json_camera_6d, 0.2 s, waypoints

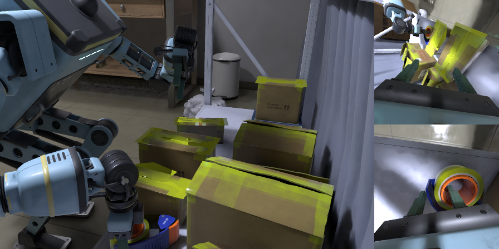R -143 287 736, 0 92 40, -4 -40 91, 54. L -29 -114 1008, -10 92 -37, 9 38 92, 85. Base. Camera 899, 0 -92 -40
{"right": {"position": [-0.143, 0.287, 0.736], "rotation": [-0.999, 0.019, -0.034, -0.038, -0.402, 0.915], "gripper": 0.054}, "left": {"position": [-0.029, -0.114, 1.008], "rotation": [-0.991, -0.055, 0.123, 0.093, 0.380, 0.920], "gripper": 0.085}, "base": [0.000, 0.000, 0.000]}

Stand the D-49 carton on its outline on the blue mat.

{"right": {"position": [-0.143, 0.256, 0.721], "rotation": [-0.999, 0.018, -0.035, -0.039, -0.403, 0.915], "gripper": 0.054}, "left": {"position": [-0.029, -0.114, 1.008], "rotation": [-0.991, -0.055, 0.123, 0.093, 0.380, 0.920], "gripper": 0.085}, "base": [0.000, 0.000, 0.000]}
